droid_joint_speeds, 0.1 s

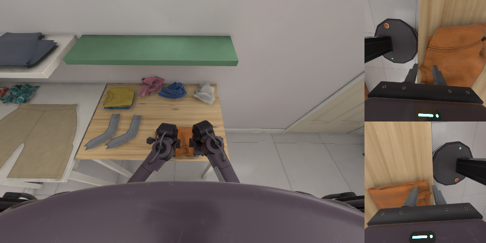R joints -10 -1 -21 106 -6 -100 -62, 360 -75 50, -7 3 -100, -100 2 7, 38. L joints -5 5 -36 104 25 -98 -80, 359 49 51, -3 -3 -100, 100 -3 -3, 38. Torso joints 833. Base. Head 0 58. Camera 122 0 730, 53 0 -85, 0 -100 0

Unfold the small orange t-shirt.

[0.01, 0.00, 0.01, -0.06, 0.00, 0.05, 0.00, 0.65, 0.01, -0.06, 0.06, -0.10, -0.02, 0.02, -0.04, 0.65, -0.001, 0.000, 0.000, 0.00, 0.00, 0.00]
